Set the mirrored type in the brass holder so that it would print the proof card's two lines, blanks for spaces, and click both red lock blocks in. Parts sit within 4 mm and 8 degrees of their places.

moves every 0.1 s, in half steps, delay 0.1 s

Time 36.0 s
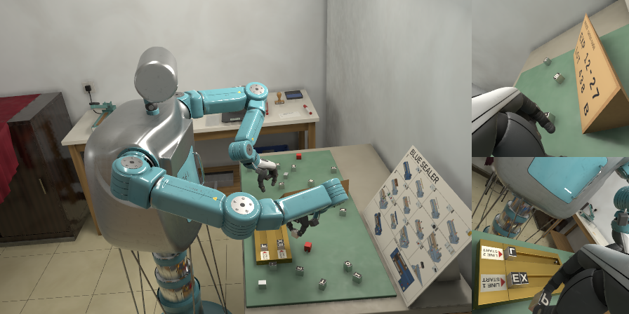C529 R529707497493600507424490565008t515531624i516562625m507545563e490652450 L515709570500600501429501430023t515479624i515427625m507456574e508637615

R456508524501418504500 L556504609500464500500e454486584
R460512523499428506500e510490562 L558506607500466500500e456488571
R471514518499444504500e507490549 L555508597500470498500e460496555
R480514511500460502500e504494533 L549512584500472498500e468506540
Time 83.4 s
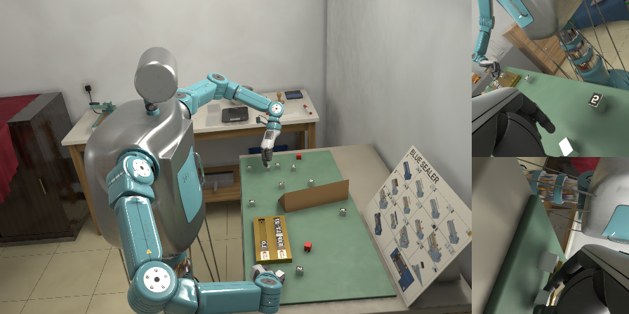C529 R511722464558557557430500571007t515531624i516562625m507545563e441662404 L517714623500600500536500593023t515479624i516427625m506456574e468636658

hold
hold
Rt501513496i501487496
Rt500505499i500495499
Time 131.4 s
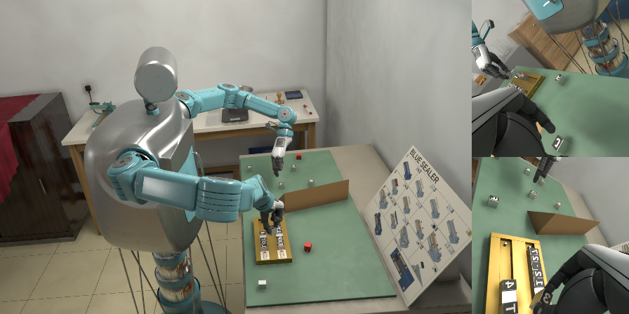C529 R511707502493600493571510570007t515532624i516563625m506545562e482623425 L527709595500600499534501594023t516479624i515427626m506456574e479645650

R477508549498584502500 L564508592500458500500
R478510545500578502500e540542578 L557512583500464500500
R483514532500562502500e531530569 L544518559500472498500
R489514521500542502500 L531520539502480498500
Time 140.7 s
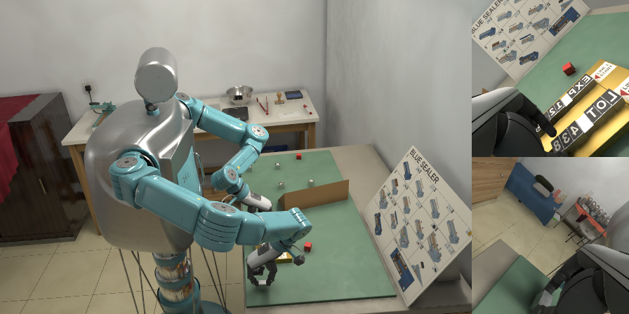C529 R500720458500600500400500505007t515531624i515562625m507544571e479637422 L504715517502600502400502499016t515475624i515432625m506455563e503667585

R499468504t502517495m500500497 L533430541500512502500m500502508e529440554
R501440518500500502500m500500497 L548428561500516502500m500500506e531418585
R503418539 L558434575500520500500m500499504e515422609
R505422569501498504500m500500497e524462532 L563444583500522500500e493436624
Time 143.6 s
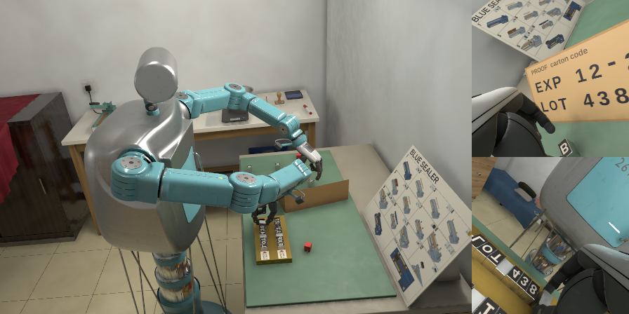C529 R505716523487599500401487501007t515531624i516563625m507545562e493652476 L558714586500600500419500559023t515479624i515428625m506456574e486644645

R495506495501500480500
R495504493500500484500
R497502492
R499502492
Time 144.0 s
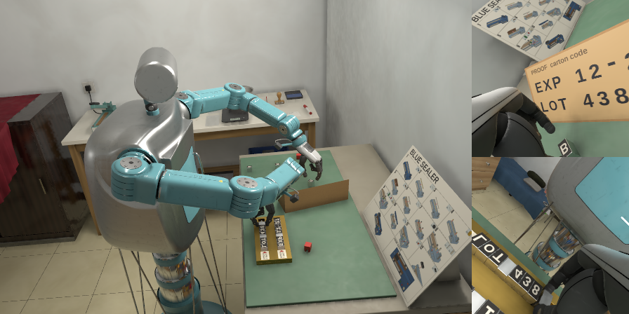C529 R504717522499600500400499501007t515532624i516563625m507545562e493652469 L558714586500600500419500559023t515479624i515428625m506456574e486644645

hold
hold
hold
R500500498t501509498i501491498 L500518498500502500500t500495500i500504500
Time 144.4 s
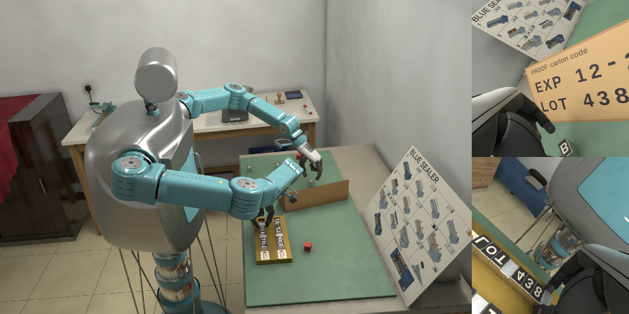C529 R504717522500600500400500501007t515532624i516563625m507545562e493652468 L558714586500600500419500559023t515479624i515428625m506456574e486644645

R500498498t501500500i500499500 L500534498t500490500i500509500
Rt500499500i500501500 L498532500t500489500i500510500
Rt500499500i500501500 L498516500t500499500i500501500
Rt500498500i500502500 L500506500t501494499i501506499m500500499
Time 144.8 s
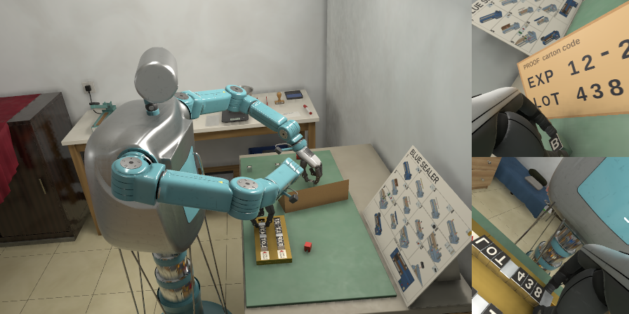C529 R504717521500600500400500501010t515530624i515565625m507545562e493652468 L557719586500600500420500560010t515471624i515435625m506456574e486647644

R500496500t500497500i500502500 Lt501487496i502512496m500500497
R500486500t500491500i500508500m500499504 L500500500t502481494i503518494
R500474500500506500500t501492500i500506500m500498507 L500496500m500500497
R511468491500538500500i500505500m500499508 L500482500m500500497
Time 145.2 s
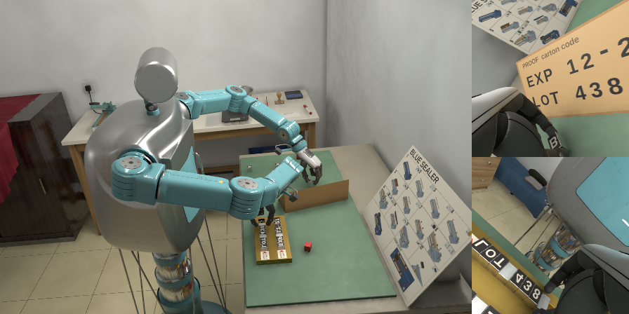C529 R504715521500600500400500502017t514524624i515570625m507544564e494651467 L557720586500600500420500560007t515469623i516437624m507456572e486647644

R523470483500572500500m500499507 L498466498500502500500m500500497
R532480476500592500500m499500505 L483442492500516500500m500500497e492470515
R534488472502598500500 L464424483500534500500m500500497
R536492471502600500500m500501502e471498405 L441432474498552498500
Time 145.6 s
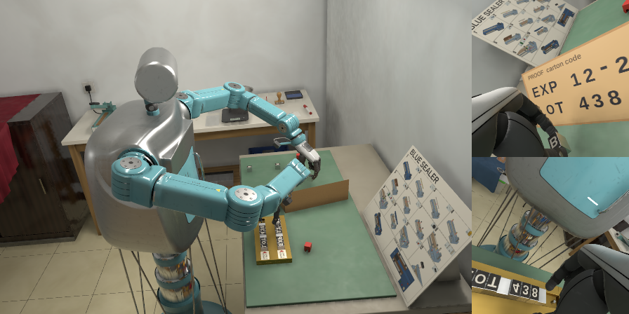C529 R509710517500600499415501553022t515521624i515573625m506543573e492650454 L555710585500600500425500566007t515468623i517437624m507456568e485644646

R539494469500600500500e468494413 L426450466496568497500m500500497
R545496468500600500500m500500501e465492418 L421466461496576499500
R549498464502598500500e464490426 L421472457496578499500m500500497
R556500457502596500500e466484439 L424478451494580501500
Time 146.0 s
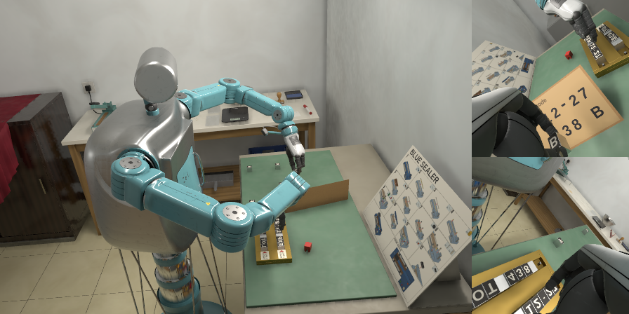C529 R518709511500600499474501596023t515521624i515573625m506544574e486649435 L540700578501600498465503594007t515468623i517437624m507456565e482639650

R561502452502590500500e472480452 L425484447494582501500
R566508449502574500500 L431490444496582501500m500499499
R568514449502558500500 L436496439496582501500
R558518458500536500500 L443502431495582503500
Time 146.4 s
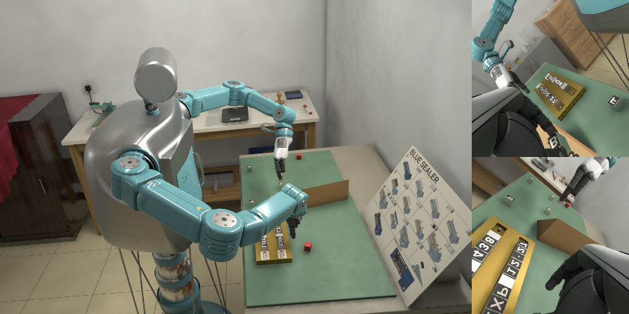C529 R532710500500600500533500594023t515521624i515573625m506543574e480646425 L524697566499600494524506597007t515468623i517437624m507456563e486641646

R539522469500514500500 L447508428495580503500
R520514485500504498500 L452512425495578503500e566520406
R507506495 L456518421497578504500e563518392
L463522418497578504500e557522377
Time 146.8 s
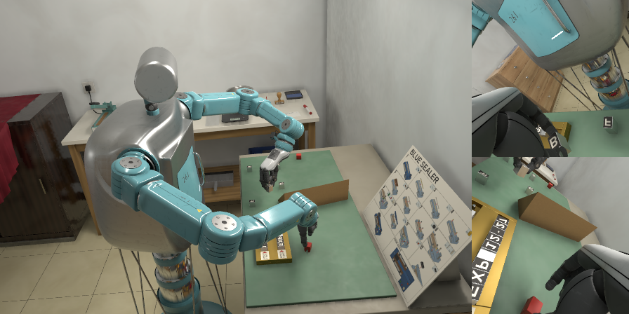C529 R539713495500600501544499590023t515521624i515573625m506543574e479648425 L513699550493599493574510566007t515468623i517437624m507455563e499646630

L467528417499576504500e547522365
L471532421499568504500e533520367
L475534430499560504500e515518379
L481534449500544502500e505516404
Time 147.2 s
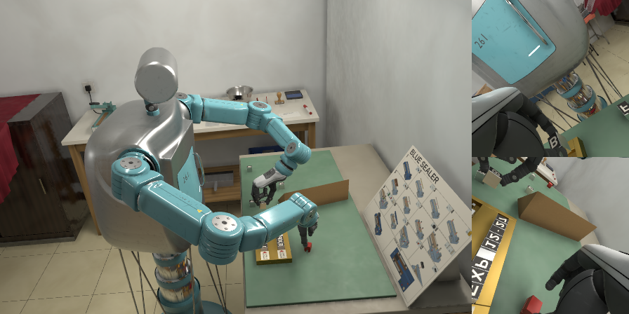C529 R539714494500600501544499590023t515521624i515573625m506543574e479648425 L506705533487599498597513518007t515468623i517437624m507455563e509650602

L489530466498530500500
L494518483500514500500
L499506494500504500500
hold
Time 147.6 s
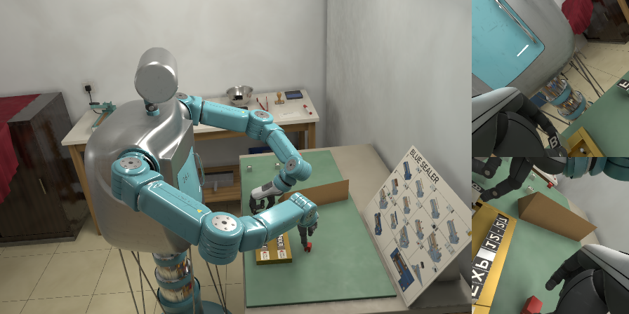C529 R539713495500600501544499590023t515521624i515573625m506543574e479648425 L504710527485599500599515499007t515468623i517437624m507455563e510653587

hold
L504514501500494500500
L506528501500490500500
L504526501500492500500t503484495
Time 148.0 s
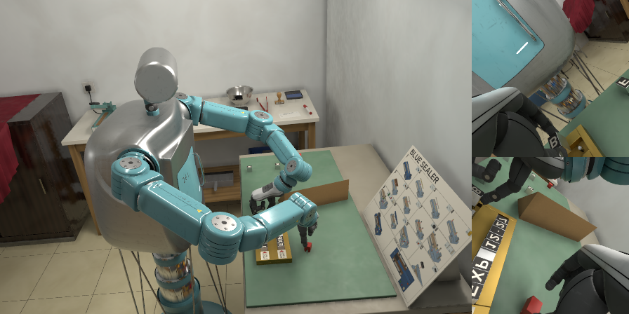C529 R539713495500600501544499590023t515521624i515573625m506543574e479648425 L504712527485599500599515502007t515468623i517437624m507455563e509654586

L504516501
L504508501
L506504499498500498500
L502504498499500490500
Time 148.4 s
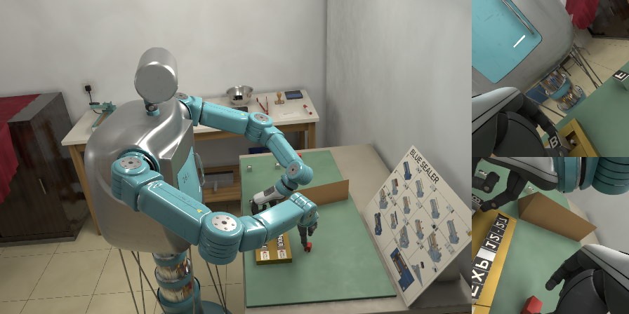C529 R539713495500600501544499590023t515521624i515573625m506543574e479648425 L505716527486599500599514504007t516468623i517437624m507455563e509656586

L496506499500500482500
L494508497499500482500
L495508495498498486500
L497504494501498490500
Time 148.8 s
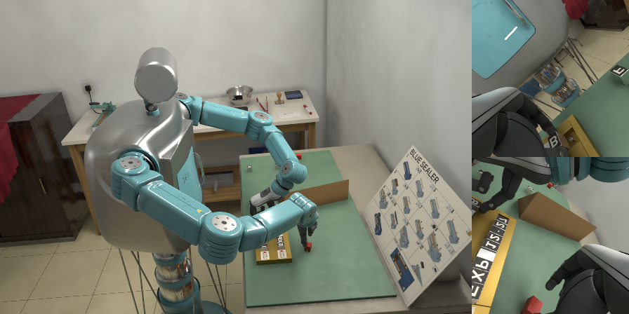C529 R539713495500600501544499590023t515521624i515573625m506543574e479648425 L504717527497600499600504504007t516468623i517437625m507455563e509655589

L499502492501500496500
hold
hold
hold
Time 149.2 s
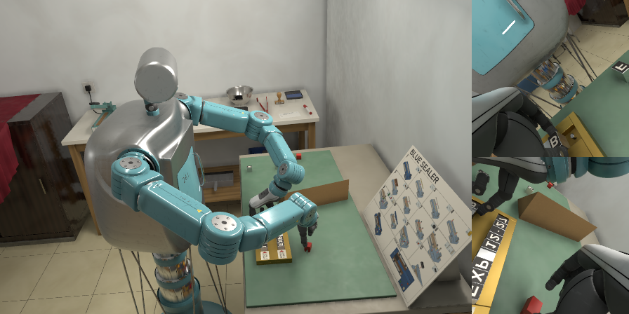C529 R539713495500600501544499590023t515521624i515573625m506543574e479648425 L504718526499600499600501504007t517468623i517437625m507455563e509655588

R500520500498496502500t500505500i500495500 L500498498t501492498i501509498
R500536498498492502500t500511500i500489500 Lt500499500i500501500
R500532498t500511500i500489500 L500498498t500501500i500499500
R498516498t500502500i500498500 Lt500501500i500499500
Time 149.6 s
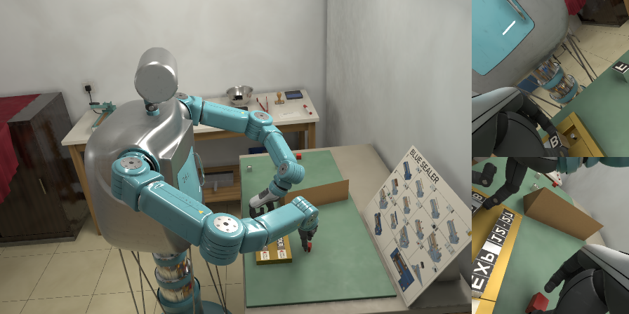C529 R539718494499600500541501591013t515527624i515566626m506543574e480650426 L504717526499600499600501504009t516469624i517436625m507455563e509655588

R498506500t500507498i501492497m500500498 Lt500502500i500498500
Rt501514496i502485495m500500497 L500496500t500502500i500498500
Rt502519494i503482494 L500484500t499509500i499493500m500501504
R500496500m500500497 L501472506502496500500t499508500m500501506e505482511
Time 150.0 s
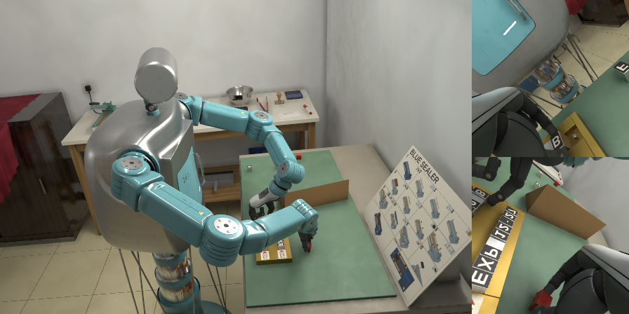C529 R539719494500600500541501591008t515530624i516562625m506543572e480651427 L504716525499600499600501504012t516471624i517433625m507455563e509655588

R500484500m500500497 L514458532502478500500e505472551
R499468504i502483494m500500497 L526450562500456500500i499498500m500500506e501470597
R489448523500502500500m500500497 L534456588498440500500m500500506e486476627
R478436545498508500500m500500497 L539466596500432502500e469480635
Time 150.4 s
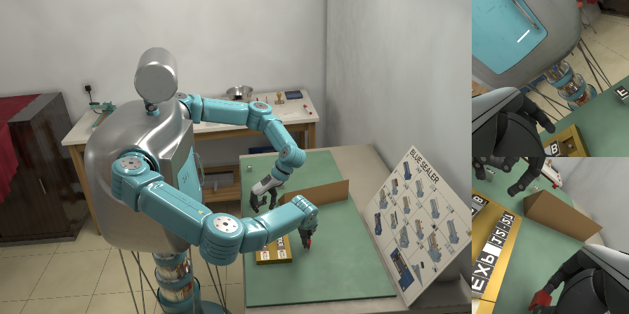C529 R539715495500600500541500591007t516531624i517562625m506544569e480649426 L508707534500600499596500527022t515478624i516427625m507456570e510650599

R463452565496522501500 L539474598500430502500e456480627
R454476582495536503500m500500497 L539480596500432500500
R452494586495550505500e525508540 L539484596500432500500
R456500581495564505500e525532552 L541486597500432500500
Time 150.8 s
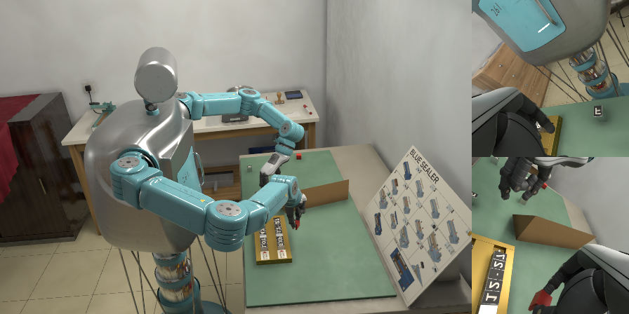C529 R530706510498600496558504581007t516531624i516562625m506544565e483642428 L517702555500600499571501571022t515479624i515427625m507456574e501646627

R464502572497574506500m500501498 L541488597500430500500
R469502566497580506500 L541490599500430500500
R472510559497578508500 L541494601500428502500
R475514549497572508500 L543498601500428502500
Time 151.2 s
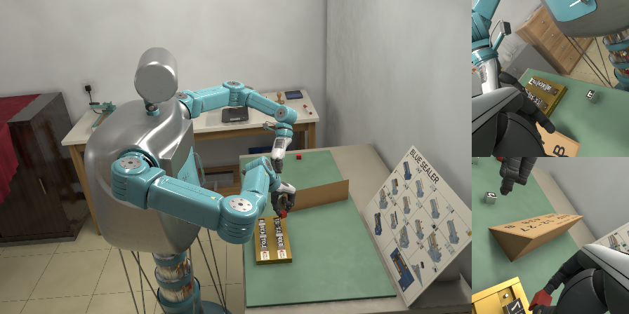C529 R522707525491600496591510540007t516531624i516562625m506545563e489649442 L525699576501600499525501597022t515479624i515427625m507456574e486642646

R481516536497558506500e512520572 L543502601502428500500
R487514524499542504500 L543504601502428500500
R492510513500524502500 L541508599500428500500
L543512599500428498500
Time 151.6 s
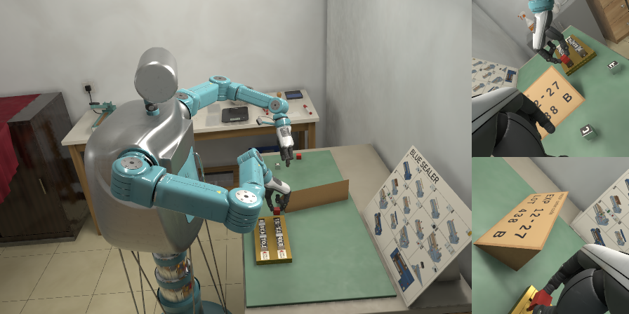C529 R518710532486599499599514502007t516531624i516562625m506545563e492654458 L534700598500600499471501596022t515479624i515427625m507456574e471638656

R500500500500502500500 L543516599500430498500
R500500498 L541518599500430500500
L541522599500428500500
L541524599502428500500
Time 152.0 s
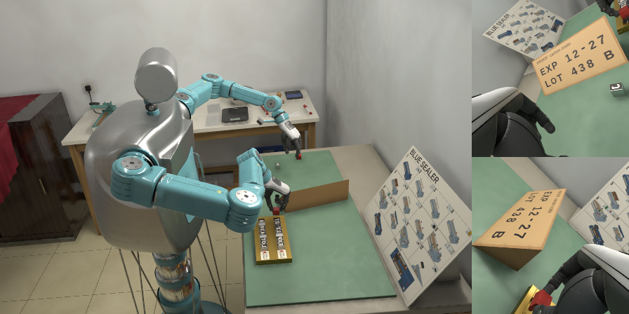C529 R518710532486599500599514500007t516531624i516562625m506545563e492655459 L544703620501600499426501568022t515479624i515427625m507456574e463636660

L538528592502434500500
L533532581500442500500
L526534560500456500500
L519532541502470500500e517504494
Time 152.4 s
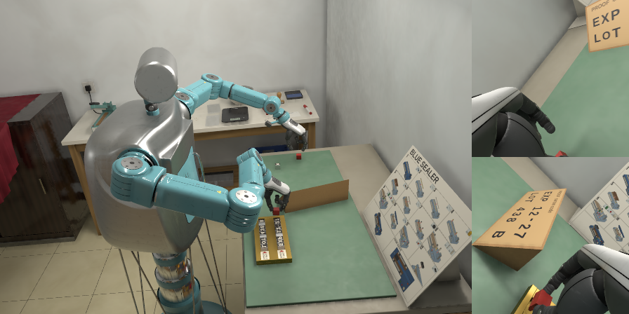C529 R518710532486599500599514500007t516531624i516562625m506545563e492655459 L551709639500600499404501527022t515479624i515427625m507456574e462636660

L511522522502484500500
R500500500
hold
L498502498500500500500
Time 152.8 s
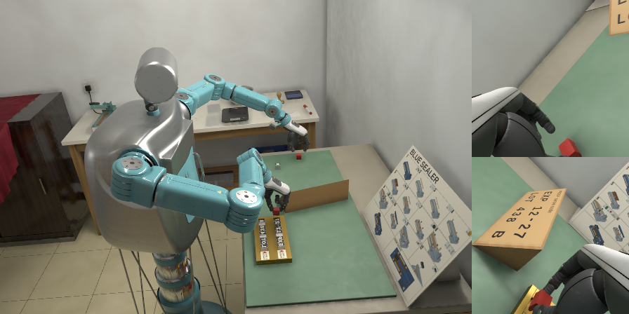C529 R518710532486599500599514500007t516531624i516562625m506545563e492655459 L553713643500600500401500517022t515479624i515427625m507456574e464637659

hold
L500500500
hold
R499510496500502500500
R497522492500504500500
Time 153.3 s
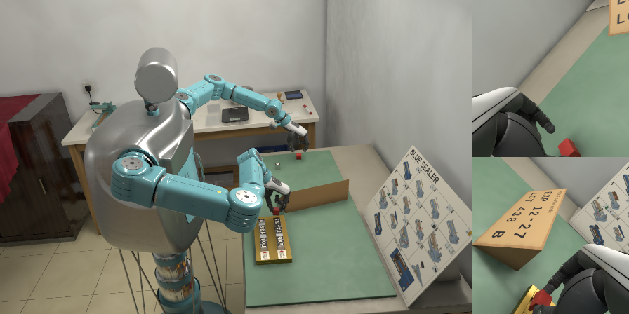C529 R518710532486599500599514500007t516531624i516562625m506545563e492655459 L553713643500600500401500517022t515479624i515427625m507456574e464637659

R499522492
R501516496
R504508501
R506504501
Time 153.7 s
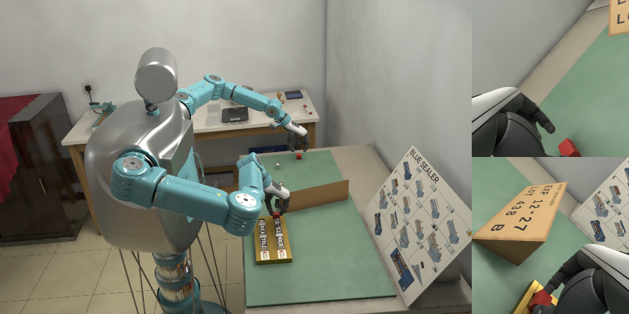C529 R518714531486599500599514498007t516531624i516562625m506545563e491657458 L553713643500600500401500517022t515479624i515427625m507456574e464637659

R502504500501500492500
R494506499500500482500
R492508499499500480500
R492510501500500484500
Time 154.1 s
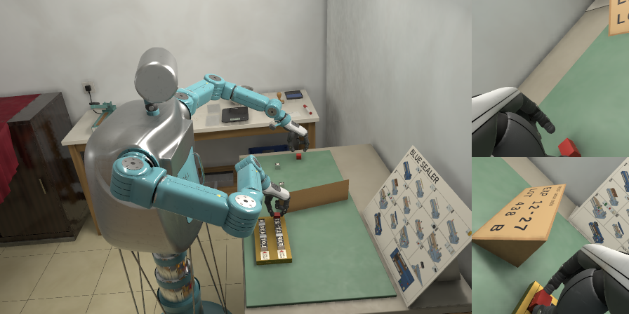C529 R518715531492600500600508499007t516531624i516562625m506545563e490658458 L553713643500600500401500517022t515479624i515427625m507456574e464637659

R494506501
R496502499501500496500
hold
hold
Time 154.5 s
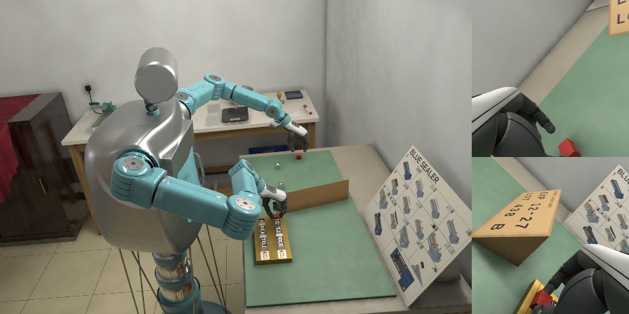C529 R517717531500600500600500498007t516531624i516562625m506545563e490660458 L553713643500600500401500517022t515479624i515427625m507456574e464637659

R500504502
R500506502t504528489i504473488
R498508500t506539480i507463479
R498512500i507462479
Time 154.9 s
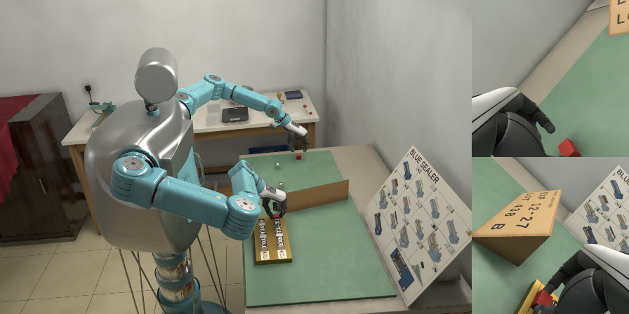C529 R517717531501600500600499498007t515531624i516562625m506545563e490660458 L553713643500600500401500517022t515479624i515427625m507456574e464637659

R500518502500500502500t506539480i506461478e499500504
R500520500
R498520500
R500518500
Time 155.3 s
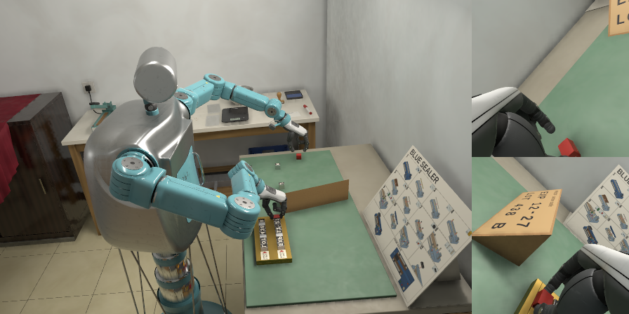C529 R517717531501600500600499498006t515532623i516562625m506545563e490659458 L553713643500600500401500517022t515479624i515427625m507456574e464637659

R500508500
R500500500
R500496500
R500492502
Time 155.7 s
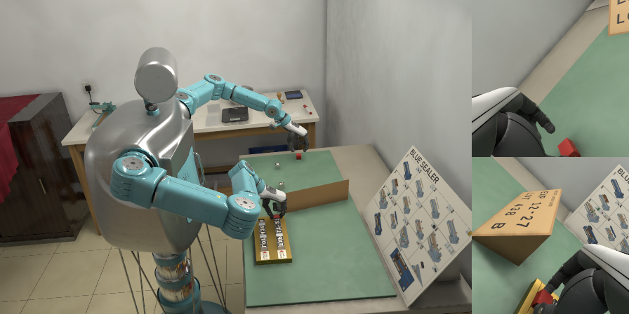C529 R517717531500600500600500498006t515532623i516562625m506545563e490659458 L553713643500600500401500517022t515479624i515427625m507456574e464637659

R500490502
R500492502
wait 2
R500494502t502521492i503478491 L498520500500498500500t500496500i500504500
R500496502t500499500i500499500 L498538500t500490500i500510500
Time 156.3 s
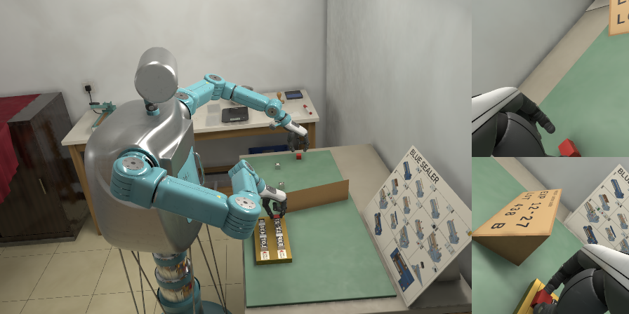C529 R517717531500600500600500498006t515532624i516562625m506545563e490659458 L553713643500600500401500517022t515479624i515427625m507456574e464637659

Ri500501500 L498532500t500489500i500511500
Rt501499500i501502500 L500516500t500499500i500501500
R498498500t501499500i501502500 L500506500t500494498i501507498m500500499
Rt501498500i501502500 Lt501487496i502513496m500500497
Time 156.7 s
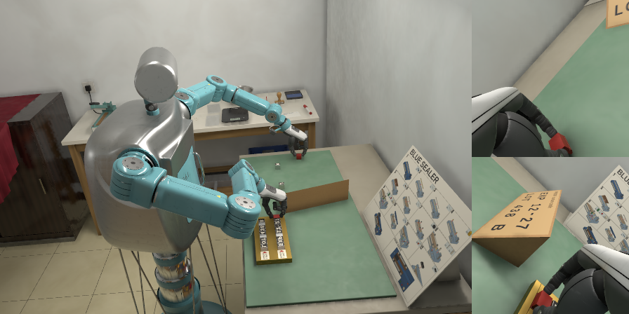C529 R517716531500600500600500498010t515530624i515565625m506545563e490659458 L553719643500600500401500516010t515471624i515436625m507456574e466639658

Rt500491500i500508500m500499504 L500500500t502481494i503518494
R500498498t500491500i500509500m500499507 L500496500m500500497
R500484498i499506500m500499509 L500484500t501483495m500500497
R501470492i499501500 L499468496m500500497
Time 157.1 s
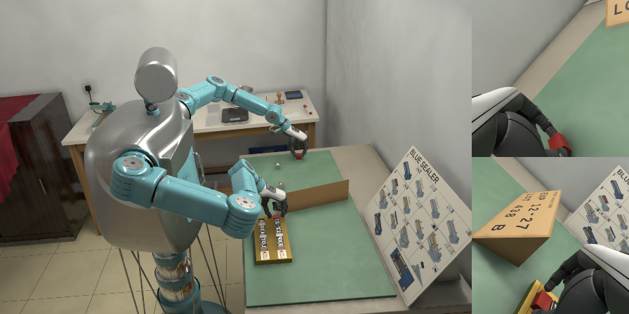C529 R517716531500600500600500498019t515523624i516572625m506544566e490659458 L553719643500600500401500516007t516469623i516437625m507456571e466639658

R504458458m500500504 L488448472500498500500m500500497
R509452419m500500502e493462418 L476438442502496502500t502484495m500500497
R511454390m500500502e480456394 L462454412501496504500
R513458381e466458384 L452478392501496504500m500500497
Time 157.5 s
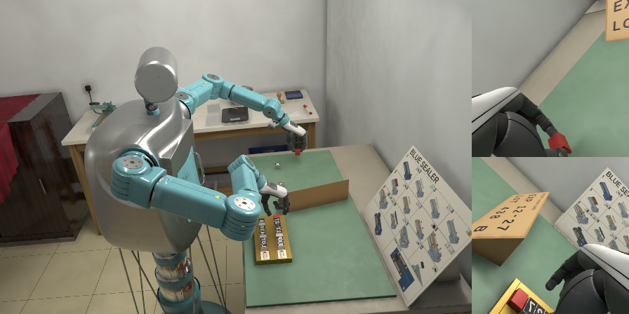C529 R518708522500600500600500498023t515520624i515573625m506543573e490654449 L550709637500600500401500515007t515469623i517437625m507456567e462635660

R513464377e451462384 L449494384499496504500
R513466377498498500500e440462391 L450496382499494506500
R513468377e429462397 L450496382499494506500m500499498
R515470377e422464408 L450498382499496504500
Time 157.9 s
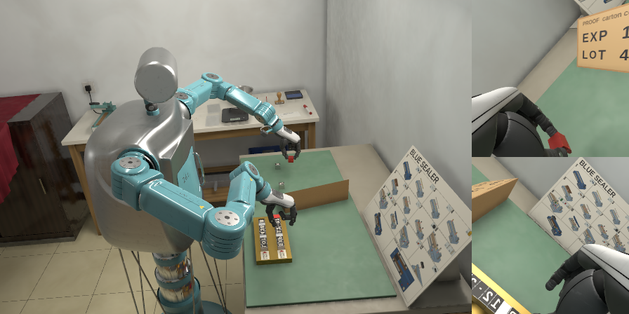C529 R521699496500600500600500499023t515520624i515573625m506543574e480645424 L540706613497600501401497511007t515469623i517437625m507456564e463636660

R514476385 L450500382499496504500
R512480397 L450500382499494506500
R509486419 L450502382499494506500
R506490442 L449502384499496506500e584536431
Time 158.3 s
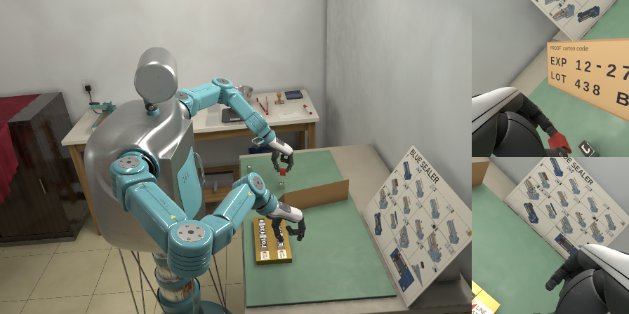C529 R524694472500600500600500499023t515520624i515573625m506543574e463639407 L529706587494600501400494508007t515469623i517437625m507455563e475641654

R504494470 L449502384501496506500e588536417
R501498490500500500500 L449502384501496504500e584540401
L449506384499494504500e576544387
R500502500 L449506386499494506500e563544378
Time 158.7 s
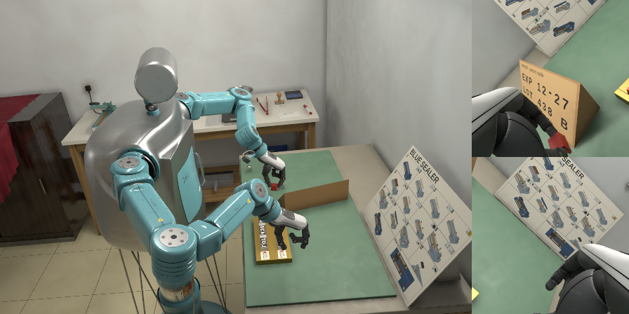C529 R524692464500600500600500500023t515520624i515573625m506543574e457637404 L519706565490600501401490505007t515469623i517437625m507455563e493650636

L452508392e548540375
L459510403499498504500e532534387
L468514427500498502500t503484495
L479516451500498502500
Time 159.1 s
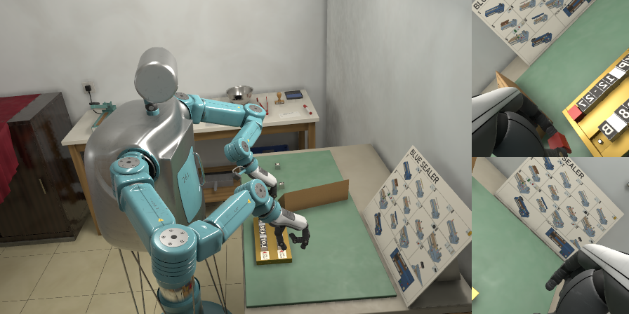C529 R524693464500600500600500500023t515520624i515573625m506543574e457638404 L507708539487599500401487501007t515469623i517437625m507455563e504658611

L489512474
hold
hold
hold
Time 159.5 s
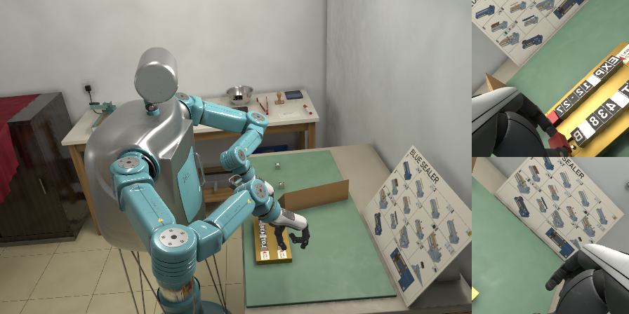C529 R524693464500600500600500499023t515520624i515573625m506543574e457638404 L504710532486599500401486500008t516469623i517437625m507455563e505662603

L501514496
L499526494500498500500
L499524496
L500516498
